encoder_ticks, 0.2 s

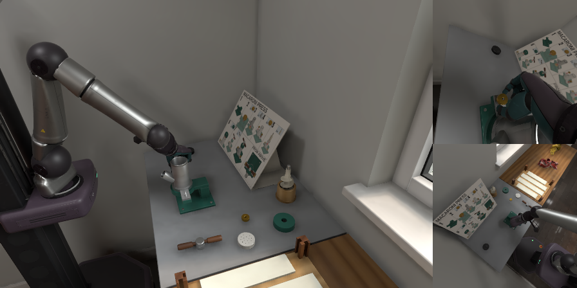R joints 27 21 11 114 49 43 -107, 471 -14 102, 0 0 -100, 60 80 0, 18, tips 14 24 125, 15 69 126, 6 45 69, -9 41 63, -22 40 57. Torso joints 613. Base. Camera 403 -882 700, 22 84 -50, 96 -28 -5
2355,2285,2168,3349,2607,2536,827,18,14,24,125,15,69,126,6,45,69,-9,41,63,-22,40,57,613,0,0,2048

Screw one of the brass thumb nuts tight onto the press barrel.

2354,2286,2168,3348,2606,2535,828,16,2,27,124,27,66,126,6,45,69,-9,41,62,-21,40,56,613,0,0,2048
